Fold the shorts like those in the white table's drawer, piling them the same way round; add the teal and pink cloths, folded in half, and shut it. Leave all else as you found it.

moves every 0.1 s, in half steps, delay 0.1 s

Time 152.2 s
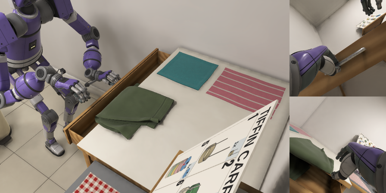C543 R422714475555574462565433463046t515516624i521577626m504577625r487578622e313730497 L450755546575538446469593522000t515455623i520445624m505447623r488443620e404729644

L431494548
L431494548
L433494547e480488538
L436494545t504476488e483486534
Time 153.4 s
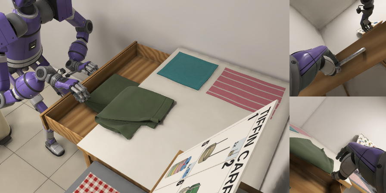C543 R422714475555574462565433463046t515516624i521577626m504577625r487578622e313730497 L418755569576538446469593522000t515455623i520446624m505447623r488443620e391724664

L472494520
L475494517
L479496515t504476489
L485496510
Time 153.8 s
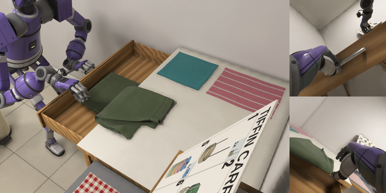C543 R422714475555574462565433463046t515516624i521577626m504577625r487578622e313730497 L412755573576537446469593522000t515455623i520446624m505447622r488443620e389723666

hold
Lt504476488
hold
Lm500503499
L495496503i500513494
L492496506
L489498508
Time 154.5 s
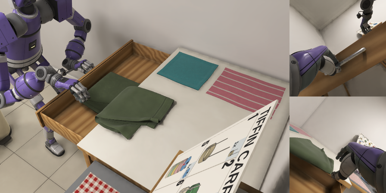C543 R422714475555574462565433463046t515516624i521577626m504577625r487578622e313730497 L411755573576537446469593521000t515455623i520446624m504448623r488443620e388723666

L489498508
L489498508
L489498508r500502499
hold
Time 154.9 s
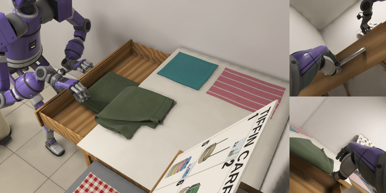C543 R422714475555574462565433463046t515516624i521577626m504577625r487578622e313730497 L410755575576537446470593521000t516455623i520446624m504448623r488443620e388722667

Lm500503498
hold
Lt503477489
hold
L495498503
L492498506
L489498508
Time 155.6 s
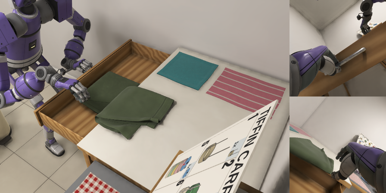C543 R422714475555574462565433463046t515516624i521577626m504577625r487578622e313730497 L409755575576537446470593521000t515455623i520446624m504448622r488444620e387722667

L489498508
L489498508
L489498508
hold
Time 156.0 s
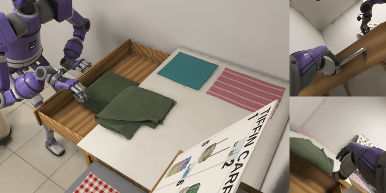C543 R422714475555574462565433463046t515516624i521577626m504577625r487578622e313730497 L407755576576537446470593521000t515455623i520446624m504448622r488444620e387722668

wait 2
Lt502482492i500510496r500501500
Lt501494498i500503499m500501500
Lt500501500i500499500m500499500r500499500
Lt500501500i500499500m500498500r500498500
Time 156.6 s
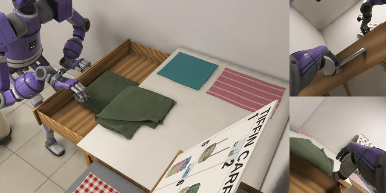C543 R422714475555574461565433463046t515516624i521577626m504577625r487578622e313730497 L406755577576537446470593521000t515457624i520446624m504448623r488444620e386722668

Lt500500499i500498500m500498500r500497500
Lt500500499i500497500m500497500r500497500
Lt500501499m500497500
Lr500501500
